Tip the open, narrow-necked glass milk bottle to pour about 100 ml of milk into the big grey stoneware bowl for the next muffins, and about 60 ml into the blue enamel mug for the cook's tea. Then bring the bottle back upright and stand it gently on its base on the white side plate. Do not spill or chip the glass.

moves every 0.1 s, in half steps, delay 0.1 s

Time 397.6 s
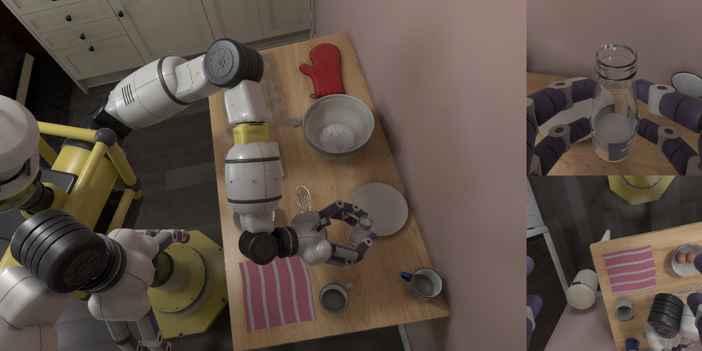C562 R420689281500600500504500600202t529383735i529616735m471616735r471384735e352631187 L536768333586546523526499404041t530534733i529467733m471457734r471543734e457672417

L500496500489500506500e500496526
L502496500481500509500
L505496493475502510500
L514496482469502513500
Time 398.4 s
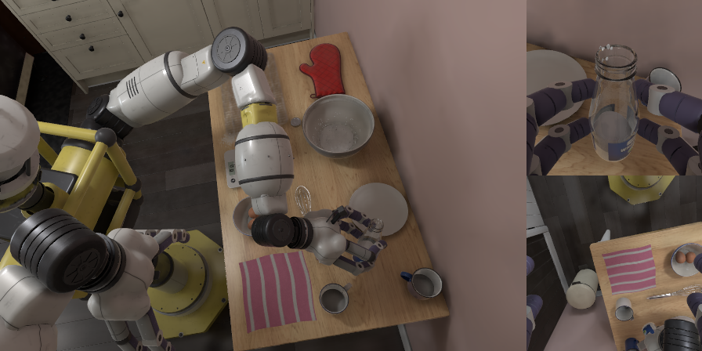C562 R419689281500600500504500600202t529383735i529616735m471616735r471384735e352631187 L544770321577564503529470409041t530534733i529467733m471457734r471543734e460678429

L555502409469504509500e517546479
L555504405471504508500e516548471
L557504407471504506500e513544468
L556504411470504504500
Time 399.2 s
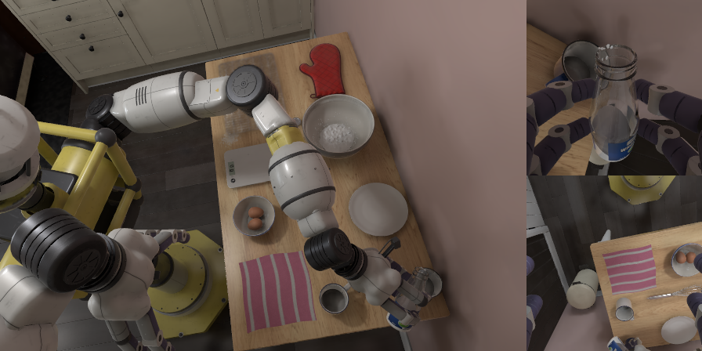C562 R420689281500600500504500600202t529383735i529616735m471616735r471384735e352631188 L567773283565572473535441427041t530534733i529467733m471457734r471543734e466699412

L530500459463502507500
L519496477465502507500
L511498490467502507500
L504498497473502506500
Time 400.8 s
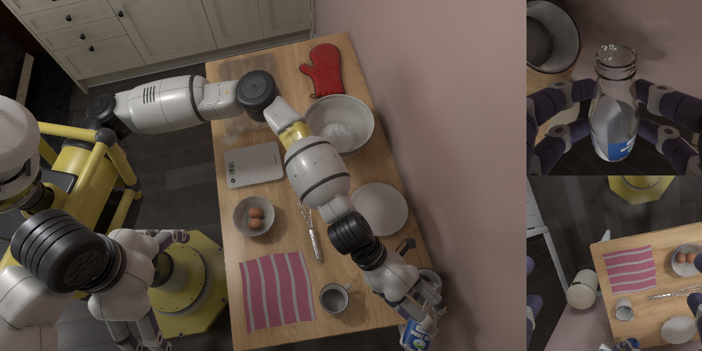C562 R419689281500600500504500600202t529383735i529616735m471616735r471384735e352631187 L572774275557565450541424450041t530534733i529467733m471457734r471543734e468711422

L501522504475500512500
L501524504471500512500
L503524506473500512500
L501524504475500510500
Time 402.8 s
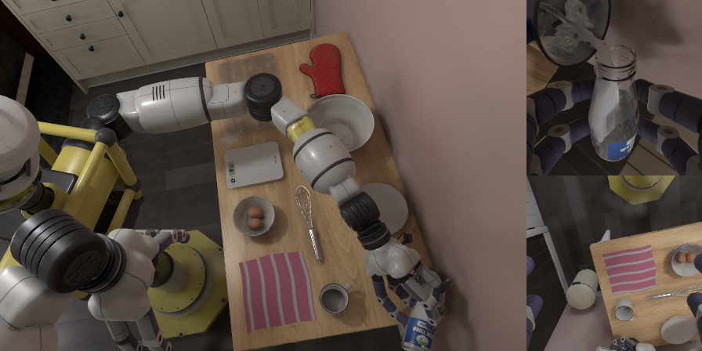C562 R419689281500600500504500600202t529383735i529616735m471616735r471384735e352631187 L572778276547549427556419481041t530533733i529466733m471457735r471542734e468731436

hold
hold
hold
hold
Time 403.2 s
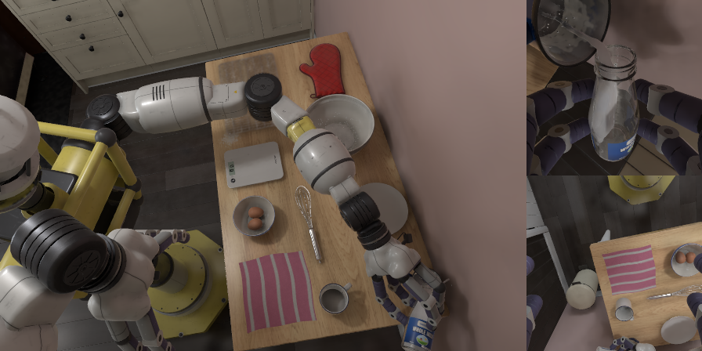C562 R420689281500600500504500600202t529383735i529616735m471616735r471384735e352631187 L572778276547549427556419481041t530533733i529466733m471457735r471542734e468731436

hold
hold
hold
hold
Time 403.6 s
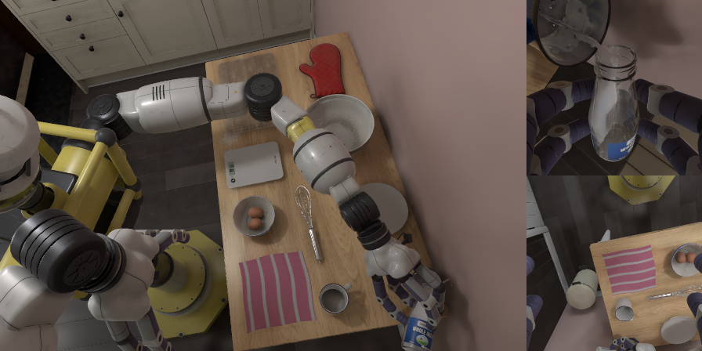C562 R420689281500600500504500600202t529383735i529616735m471616735r471384735e352631187 L572778276547549427556419481041t530533733i529466733m471457735r471542734e468731436

hold
hold
hold
L498500500504500499500
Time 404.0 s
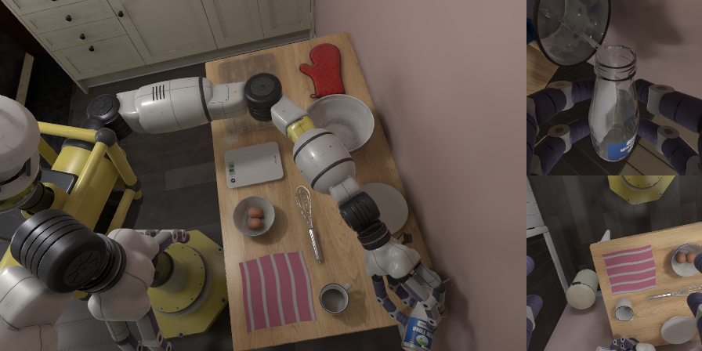C562 R420689281500600500504500600202t529383735i529616735m471616735r471384735e352631187 L572778276547549427556419481041t530533733i529466733m471457735r471542734e468731436

L498504498510500497500
L497506494517500491500
L497508494523500489500e502458471
L497490494529500488500e503444465
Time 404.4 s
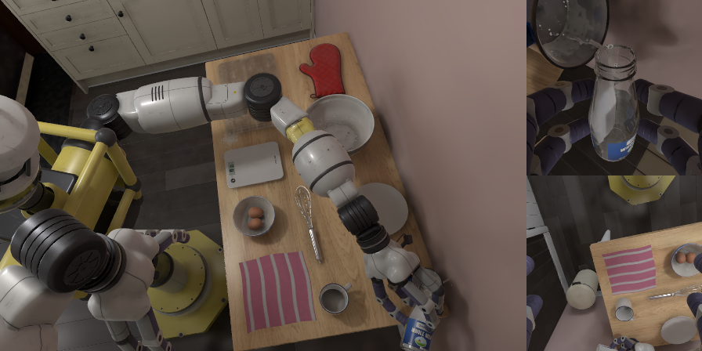C562 R420689281500600500504500600202t529383735i529616735m471616735r471384735e352631187 L572781275549555433551419472041t530533733i529466733m471457735r471542734e469726432

Re500500498 L495468497530500485500e500436458
L496462499534498485500
L498466498534498485500
L496476499534500483500
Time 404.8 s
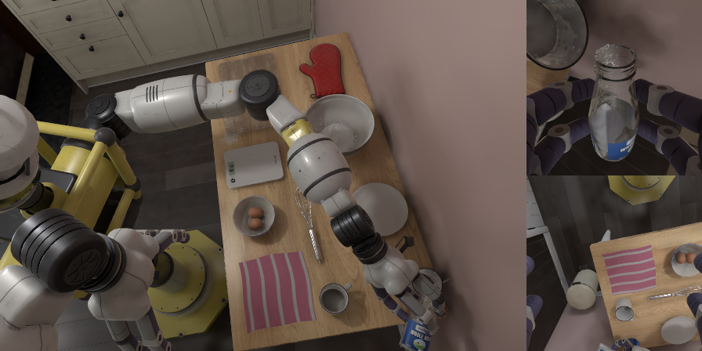C562 R420689281500600500504500600202t529383735i529616735m471616735r471384735e352630187 L572775275557563447542422453041t530533733i529466733m471457735r471542734e468713424

L492486503534502481500
L486490514531504477500
L478490527529506476500
L466492547527510474500
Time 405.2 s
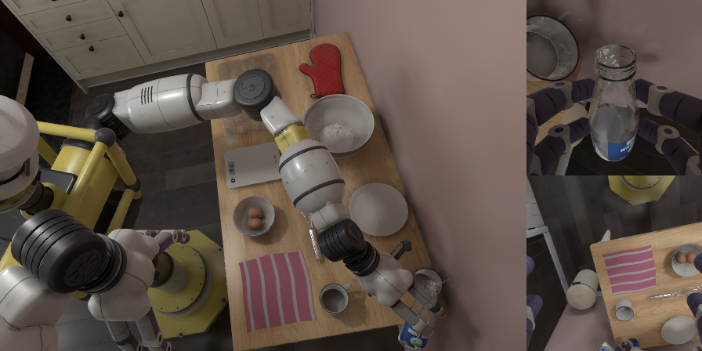C562 R420689281500600500504500600202t529383735i529616735m471616735r471384735e352631187 L569773279566564460528430435041t530533733i529466733m471457735r471542734e467704420

L463490564525512474500e494460557
L458494583523514476500e491460580
L455494595521514479500e489466593
L457494605521516481500e485470605
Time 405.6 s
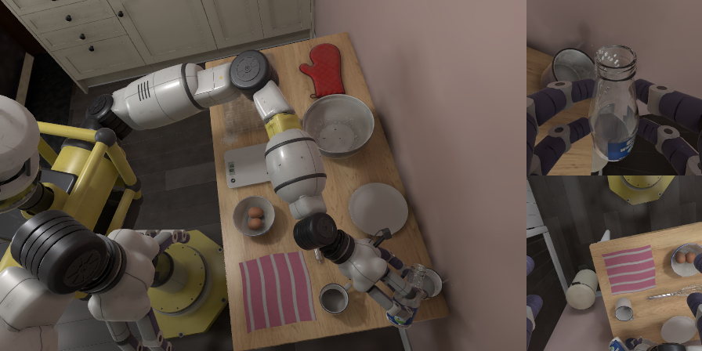C562 R420689281500600501504499600202t529383735i529616735m471616735r471384735e352631187 L561771295575555464508438422041t530533733i529466733m471457735r471542734e465697435

L465496608520514483500e482478602
L471498607520514485500e477478604
L476500611520514487500e473482605
L482496612520514487500e468484602
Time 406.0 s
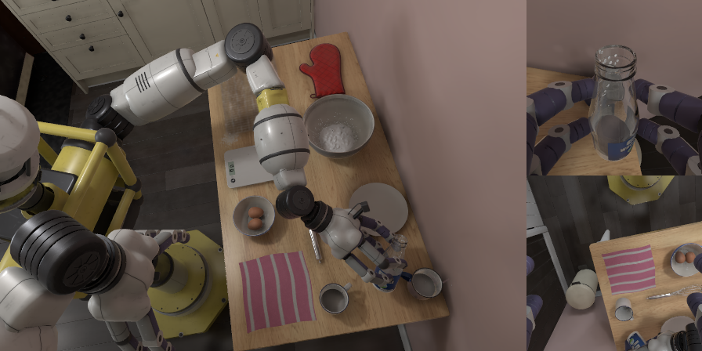C562 R420689281500600501504499600202t529383735i529616735m471616735r471384735e352631187 L554770317579550463490451414041t530533733i529466733m471457735r471542734e461693458

L488498613520514487500e463486604
L494498614520514485500e458488601
L502500613522514487500e458496597
L508502610526514486500e459518595
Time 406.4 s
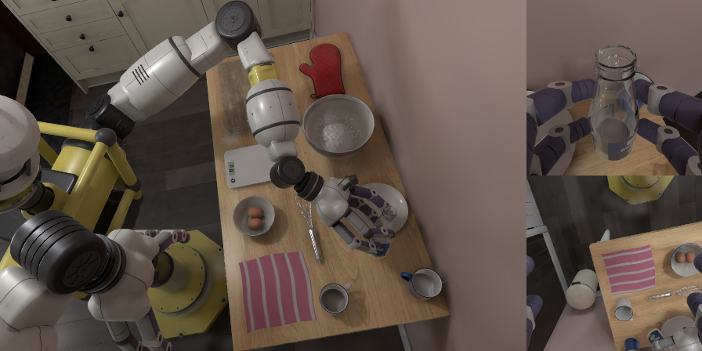C562 R419689281500600501504499600202t529383735i529616735m471616735r471384735e352631187 L552770341580546461475467409041t530533733i529467733m471457735r471542734e452692480

L515504603528514486500e462534588
L517510587528510486500e470534569
L518508566525508488500e479518539
L512508541523504491500
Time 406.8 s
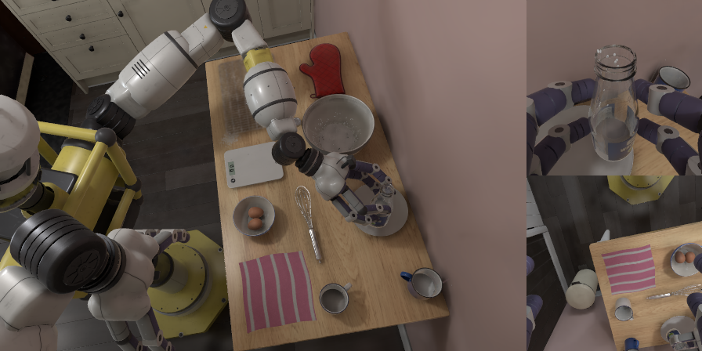C562 R419689281500600500504500600202t529383735i529616735m471616735r471384735e352631187 L555772359581545463464488407041t530533733i529467733m471457735r471543734e445698495

L512506527519500491500
L509514519511498494500
L506518515e503520504
L504512512e501520506
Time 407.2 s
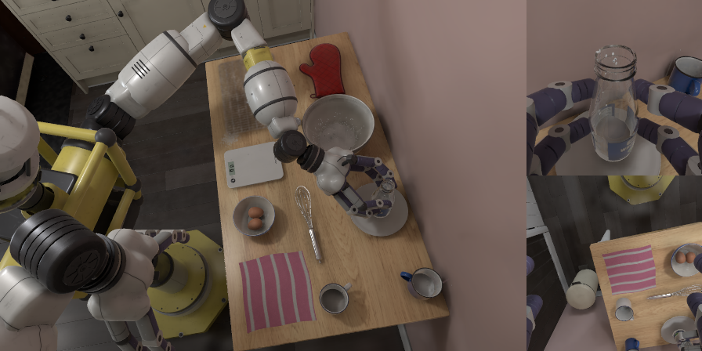C562 R420689281500600500504500600202t529383735i529616735m471616735r471384735e352631187 L557774364583545467464498407041t530533733i529467733m471457735r471543734e445699495

L501502504500500500500e499512506
Le500502500
hold
hold
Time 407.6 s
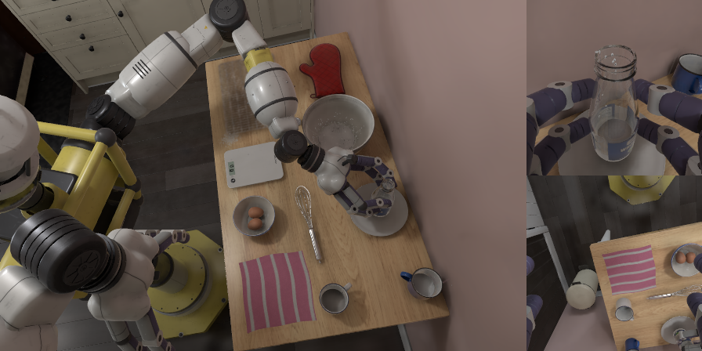C562 R420689281500600500504500600202t529383735i529616735m471616735r471384735e352631187 L557775364583545467464499407041t530533733i529467733m471457735r471543734e445700496

hold
hold
hold
hold
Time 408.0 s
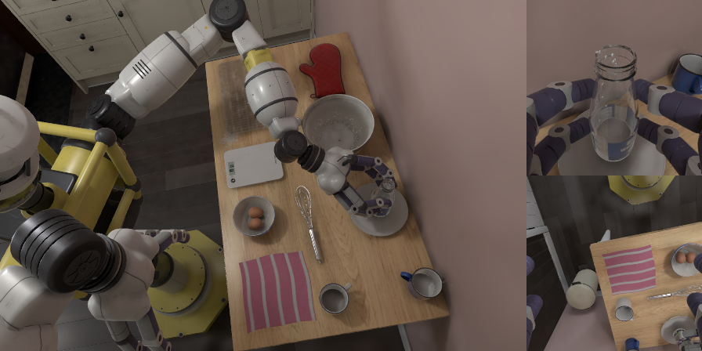C562 R420689281500600500504500600202t529383735i529616735m471616735r471384735e352631187 L557775364583545467464499407041t530533733i529467733m471457735r471543734e445700496

hold
hold
hold
hold
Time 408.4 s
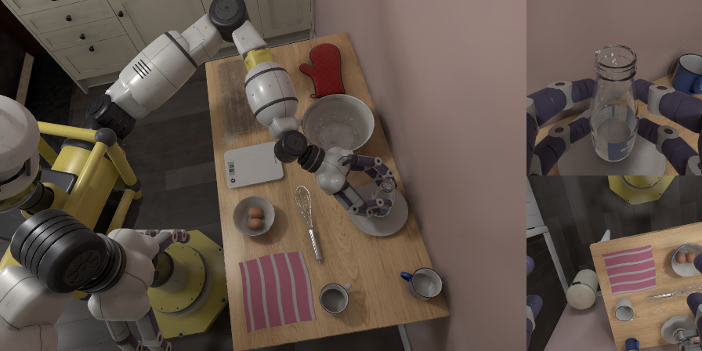C562 R420689281500600500504500600202t529383735i529616735m471616735r471384735e352631187 L557775364583545467464498407041t530533733i529467733m471457735r471543734e445700496

hold
hold
hold
hold
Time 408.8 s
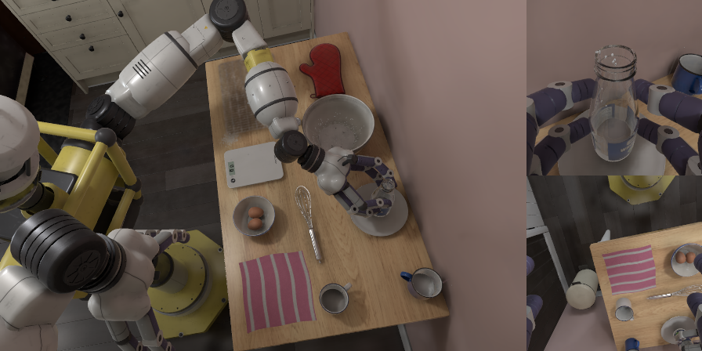C562 R420689281500600500504500600202t529383735i529616735m471616735r471384735e352631187 L557775364583545467464498407041t530533733i529467733m471457735r471543734e445700496

hold
hold
hold
hold
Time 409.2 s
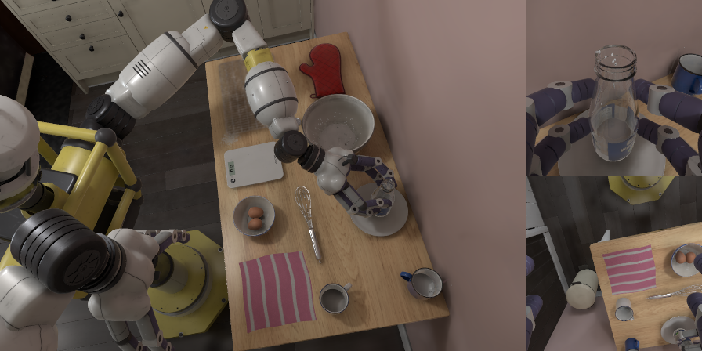C562 R420689281500600500504500600202t529383735i529616735m471616735r471384735e352631187 L557775364583545467464498407041t530533733i529467733m471457735r471543734e445700496

hold
hold
hold
hold
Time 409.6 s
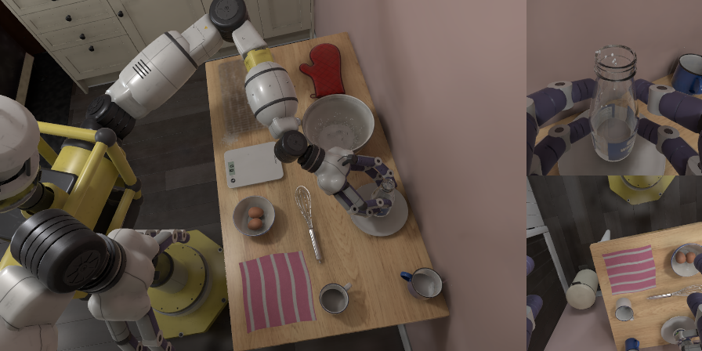C562 R420689281500600500504500600202t529383735i529616735m471616735r471384735e352631187 L557775364583545467464498407041t530533733i529467733m471457735r471543734e445700496

hold
hold
hold
hold
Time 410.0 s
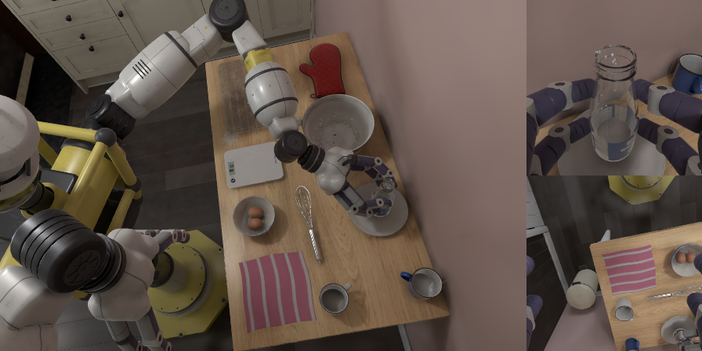C562 R420689281500600500504500600202t529383735i529616735m471616735r471384735e352631187 L557775364583545467464498407041t530533733i529467733m471457735r471543734e445700496

hold
hold
hold
hold
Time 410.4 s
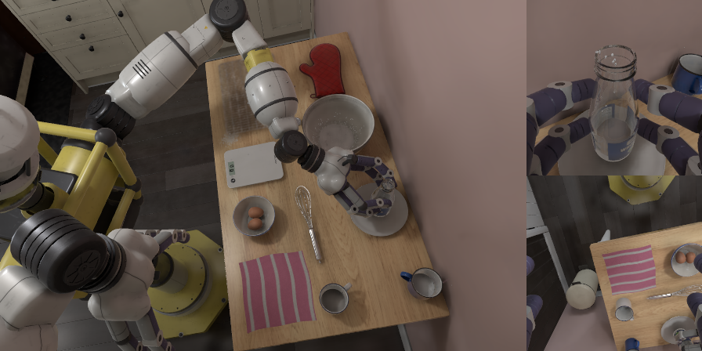C562 R420689281500600500504500600202t529383735i529616735m471616735r471384735e352631187 L557775364583545467464498407041t530533733i529467733m471457735r471543734e445700496

hold
hold
hold
hold
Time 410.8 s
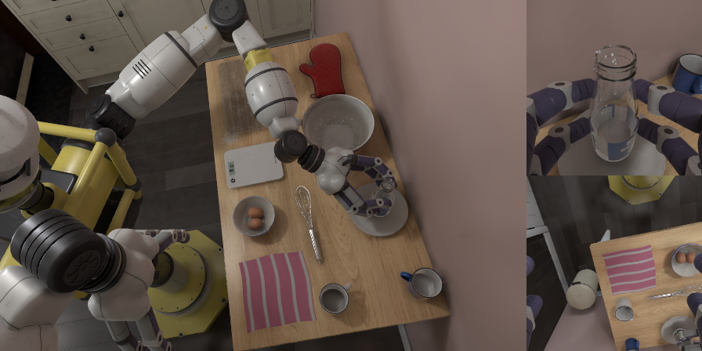C562 R420689281500600500504500600202t529383735i529616735m471616735r471384735e352631187 L557775364583545467464498407041t530533733i529467733m471457735r471543734e445700496

hold
hold
hold
hold
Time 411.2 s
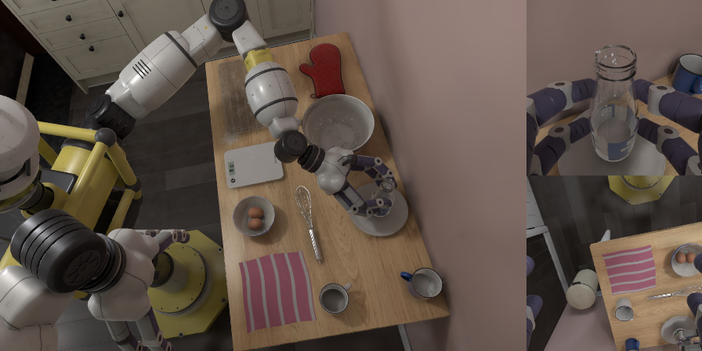C562 R420689281500600500504500600202t529383735i529616735m471616735r471384735e352631187 L557775364583545467464498407041t530533733i529467733m471457735r471543734e445700496

hold
hold
hold
hold
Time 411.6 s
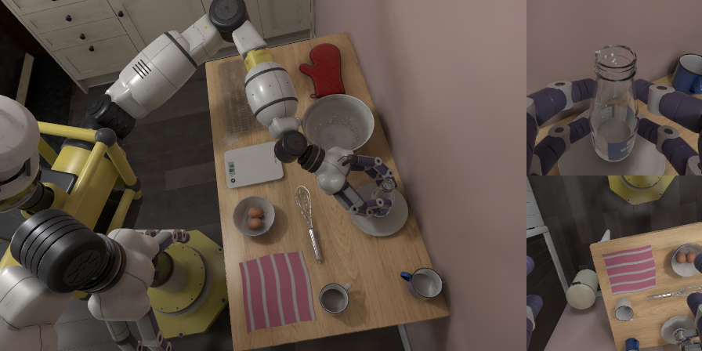C562 R420689281500600500504500600202t529383735i529616735m471616735r471384735e352631187 L557775364583545467464498407041t530533733i529467733m471457735r471543734e445700496

hold
hold
hold
hold
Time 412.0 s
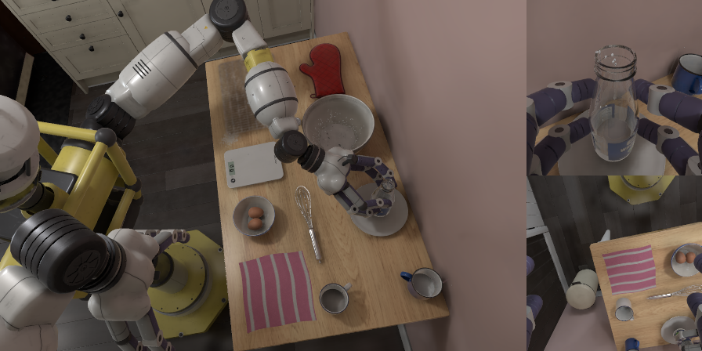C562 R420689281500600500504500600202t529383735i529616735m471616735r471384735e352631187 L557775364583545467464498407041t530533733i529467733m471457735r471543734e445700496

Lt500482495i500529490m500539487
hold
hold
hold
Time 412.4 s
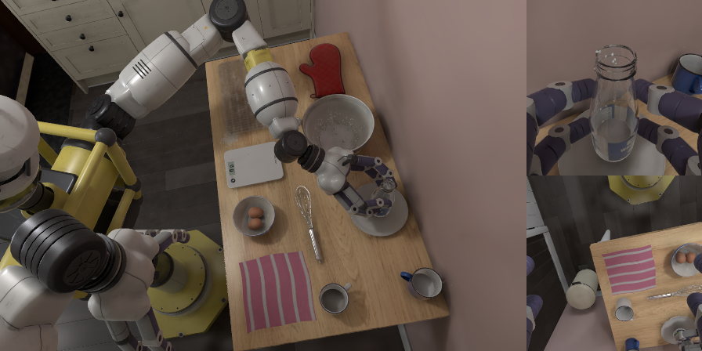C562 R420689281500600500504500600202t529383735i529616735m471616735r471384735e352631187 L557775364583545467464498407041t530533733i529467733m471457735r471543735e445700496

hold
hold
hold
hold
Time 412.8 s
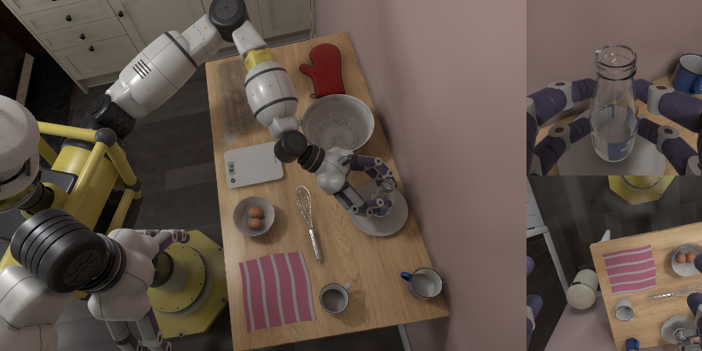C562 R420689281500600500504500600202t529383735i529616735m471616735r471384735e352631187 L557775364583545467464498407041t530533733i529467733m471457735r471543735e445700496

hold
hold
hold
hold
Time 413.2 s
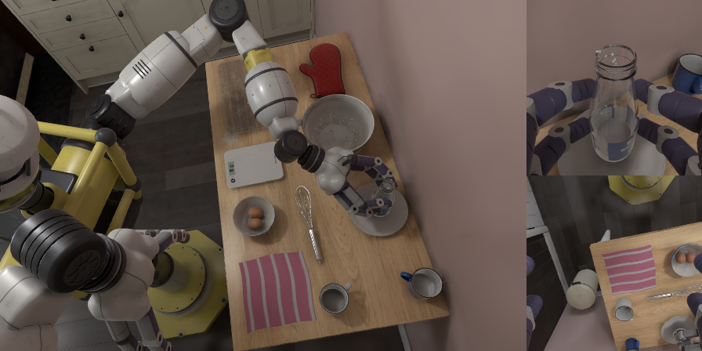C562 R420689281500600500504500600202t529383735i529616735m471616735r471384735e352631187 L557775364583545467464498407041t530533733i529467733m471457735r471543735e445700496

hold
hold
hold
hold
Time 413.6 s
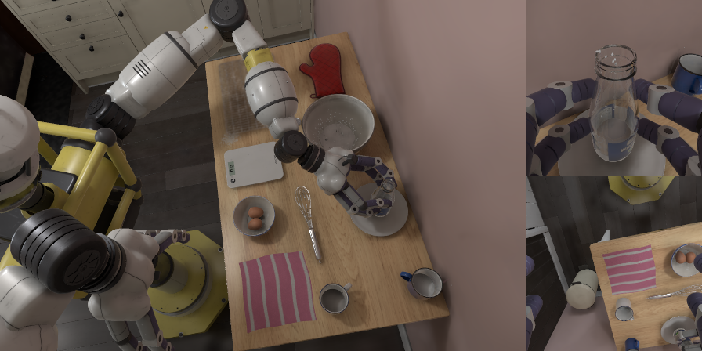C562 R420689281500600500504500600202t529383735i529616735m471616735r471384735e352631187 L557775364583545467464498407041t530533733i529467733m471457735r471543735e445700496

hold
hold
hold
hold
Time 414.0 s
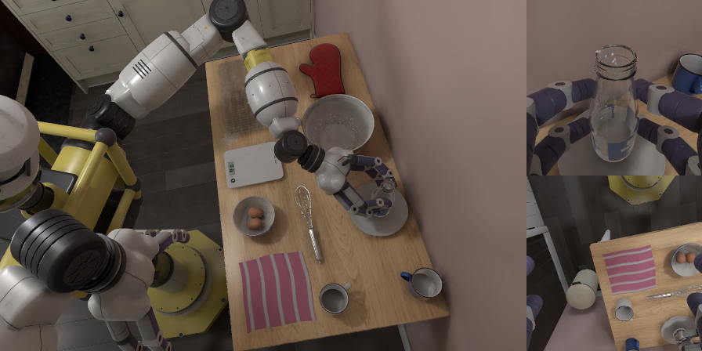C562 R420689281500600500504500600202t529383735i529616735m471616735r471384735e352631187 L557775364583545467464498407041t530533733i529467733m471457735r471543735e445700496

hold
hold
hold
hold
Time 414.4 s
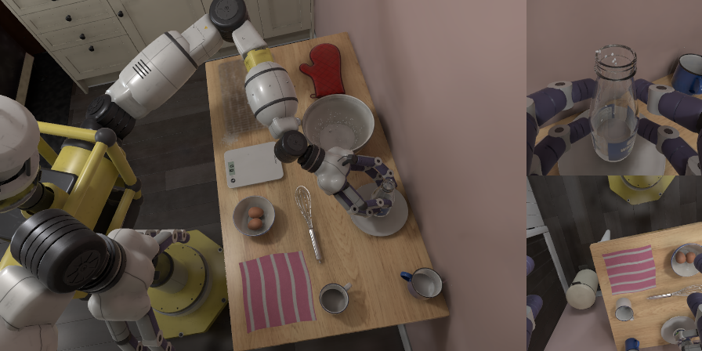C562 R420689281500600500504500600202t529383735i529616735m471616735r471384735e352631187 L557775364583545467464498407041t530533733i529467733m471457735r471543735e445700496

hold
hold
hold
hold
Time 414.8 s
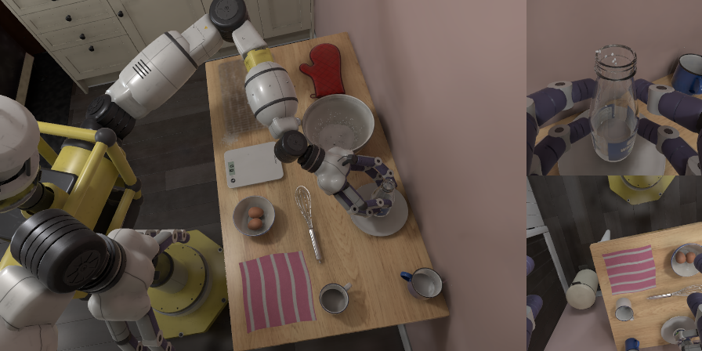C562 R420689281500600500504500600202t529383735i529616735m471616735r471384735e352631187 L557775364583545467464498407041t530533733i529467733m471457735r471543735e445700496

hold
hold
hold
hold
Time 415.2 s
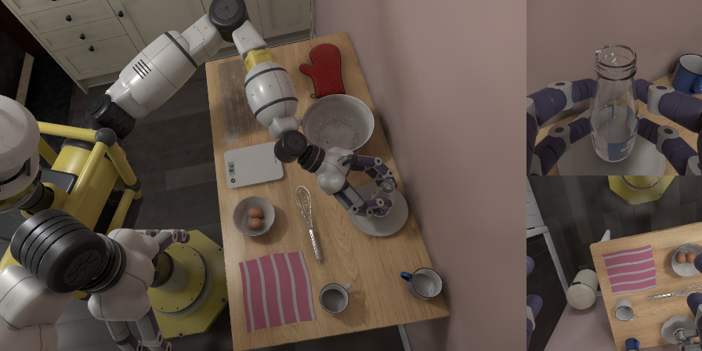C562 R420689281500600500504500600202t529383735i529616735m471616735r471384735e352631187 L557775364583545467464498407041t530533733i529467733m471457735r471543735e445700496

hold
hold
hold
hold
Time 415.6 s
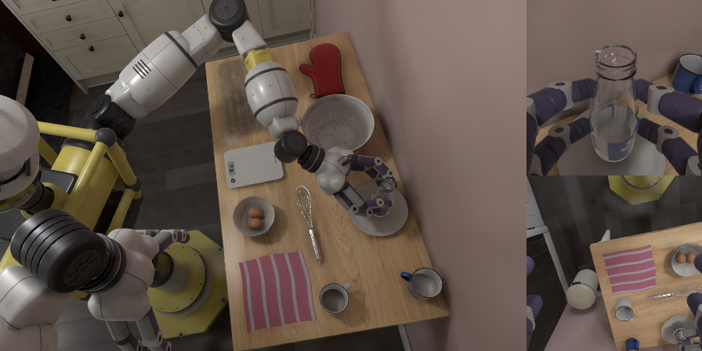C562 R420689281500600500504500600202t529383735i529616735m471616735r471384735e352631187 L557775364583545467464498407041t530533733i529467733m471457735r471543735e445700496

hold
L500506500502500500500
L498514500
L498520500
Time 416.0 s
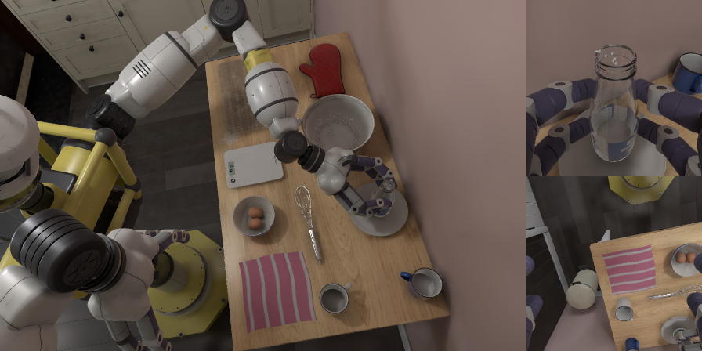C562 R419689281500600500504500600202t529383735i529616735m471616735r471384735e352631187 L557777364583546467464499407041t530533734i529467733m471457735r471543735e446701495

L498518502
L500514502
L500512500
L500510500
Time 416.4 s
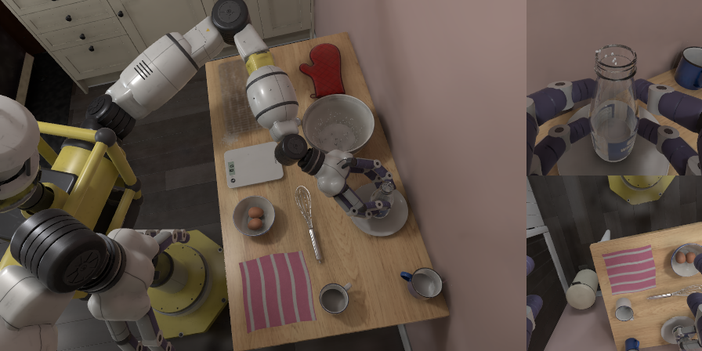C562 R420689281500600500504500600202t529383735i529616735m471616735r471384735e352631187 L557780365583545467464499407041t530533734i529467733m471457735r471543735e446703495

L498508500
L498506500
L498504500
L500502500
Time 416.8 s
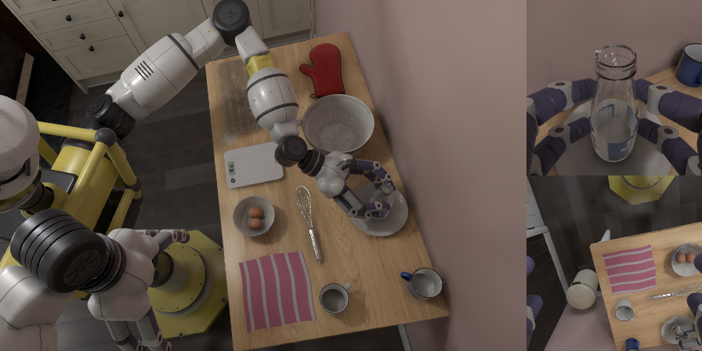C562 R419689281500600500504500600202t529383735i529616735m471616735r471384735e352631187 L557782365583545467464499407041t530533734i529467733m471457735r471543735e446705495

hold
hold
Lt500482494i500528491m500537488r500463488
L500502500500498500500t500491497i500514496m500518495r500482495
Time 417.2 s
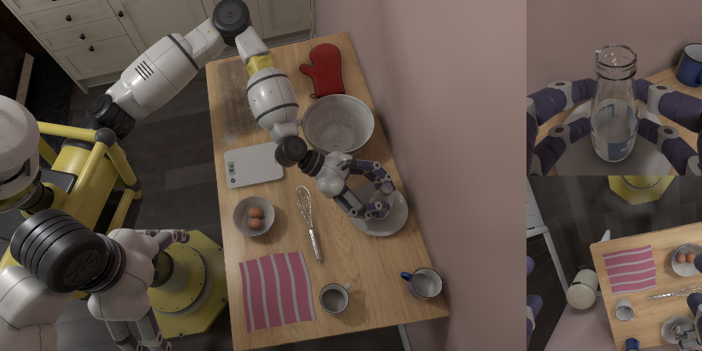C562 R419689281500600500504500600202t529383735i529616735m471616735r471384735e352631187 L557782365583545467464499407041t530533733i529467733m471457735r471543734e446705495

Lt500501500i500500501m500500501r500500501e503494493
Lt500502500i500498500m500498500r500502500
Lt500504500i500496500m500496500r500504500
R500500500 Lt500514500i500486500m500489499r500511499
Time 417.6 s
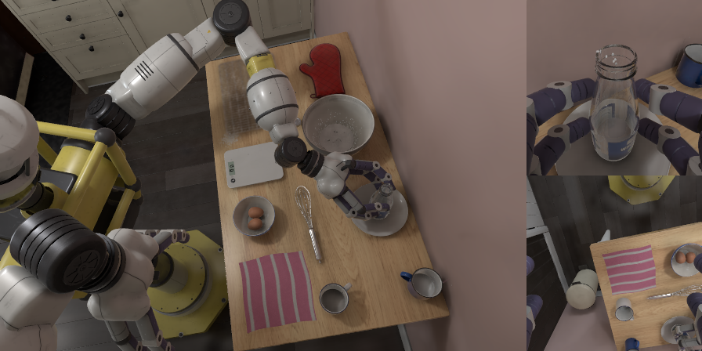C562 R419689281500600500504500600202t529383735i529616735m471616735r471384735e352631187 L557782364583545468464499407047t530536734i529464734m471454735r471546735e447704495

Lt500519500i500482500m500487499r500513499
L500500500t500513501i500487501m500494500r500507500
Lt500504500i500495500m500502500r500498500
L496496501t500511500i500488500m500492500r500507500
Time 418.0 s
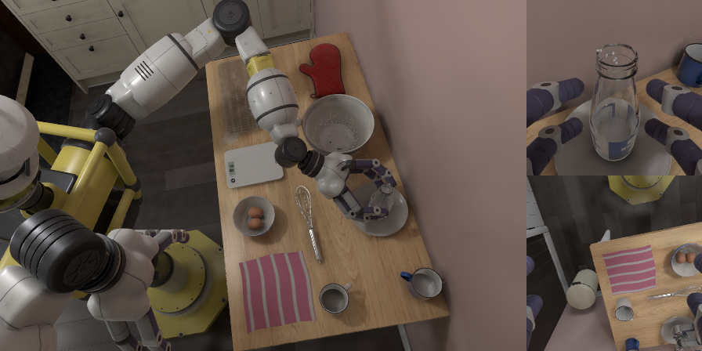C562 R419689281500600500504500600202t529383735i529616735m471616735r471384735e352631187 L557783365583545468464499407079t530553734i529448734m471445734r471555734e447704495

L490488503t500512500i500487500m500489500r500510500
L481478507i500488500
L475470510
L469464513
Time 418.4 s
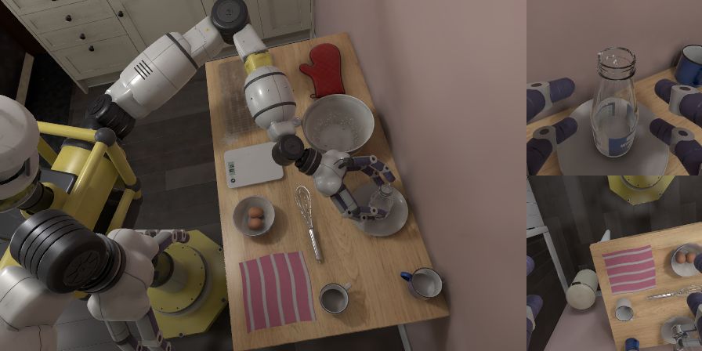C562 R419689281500600500504500600202t529383735i529616735m471616735r471384735e352631187 L554778366583545468464499407103t530565734i529436734m471435734r471564734e445703497

L466456515e475474526
L458446516e472466526
L452438517
L450436519
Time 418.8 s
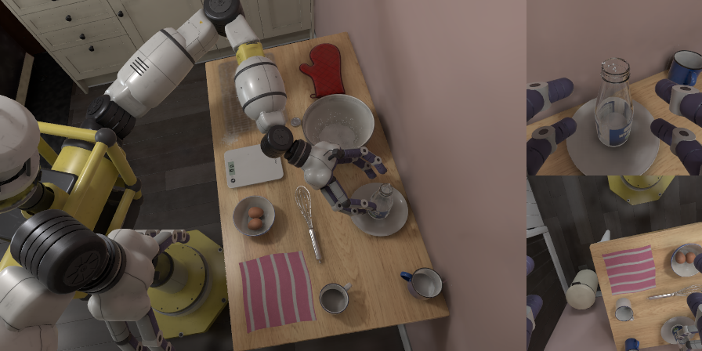C562 R419689281500600500504500600202t529383735i529616735m471616735r471384735e352631187 L545768369583545468464499407104t530565734i529435734m471435734r471565734e439697504

L452438519
L458440518e468474527
L464446513e473474520
L469456511e477480520
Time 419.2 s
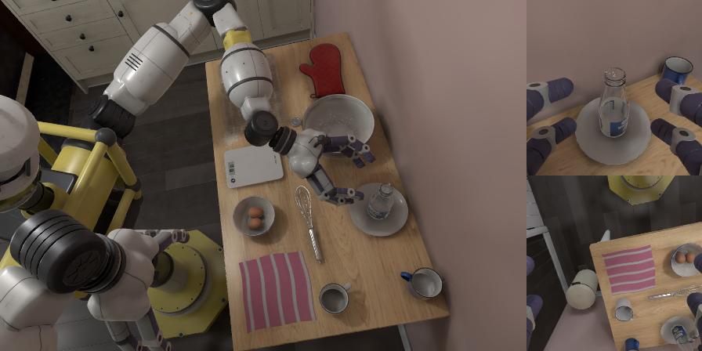C562 R419689281500600500504500600202t529383735i529616735m471616735r471384735e352631187 L536755373583545468464499407104t530565734i529435734m471435734r471565734e431693510

L473466510e482486513
L483478509
hold
hold
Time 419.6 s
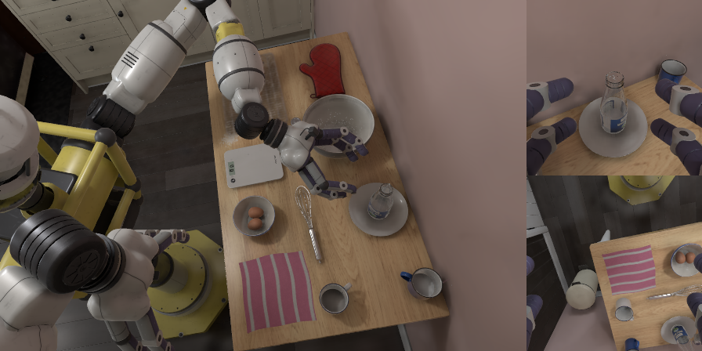C562 R419689281500600500504500600202t529383735i529616735m471616735r471384735e352631187 L532750375583545468464499407104t530565734i529435734m471435734r471565734e428691513

hold
hold
hold
hold
